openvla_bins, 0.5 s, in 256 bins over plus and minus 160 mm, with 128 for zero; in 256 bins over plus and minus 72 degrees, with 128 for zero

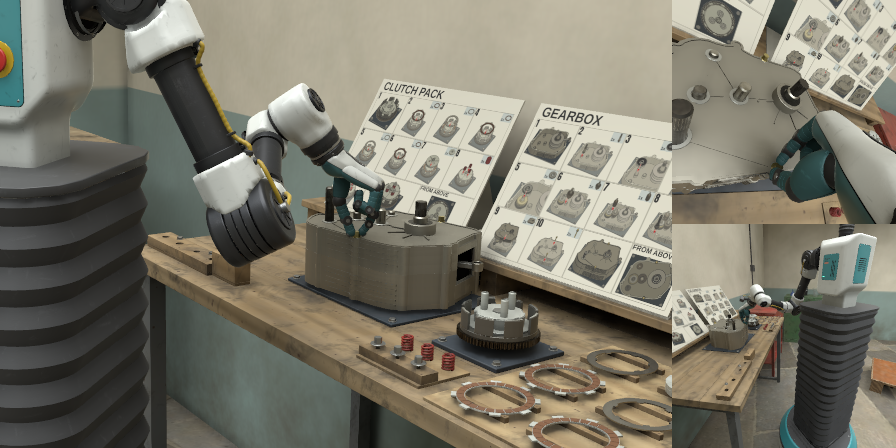R 35 8 1702, -3 97 22, 98 -1 18, 0, tips 17 37 124, 16 56 123, 7 45 63, -10 42 57, -22 42 51. Base. Camera 534, 3 -97 -23

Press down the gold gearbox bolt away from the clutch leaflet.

128 128 129 128 128 128 1 130 127 128 128 128 128 128 128 128 128 128 128 128 128 128 128 128 128
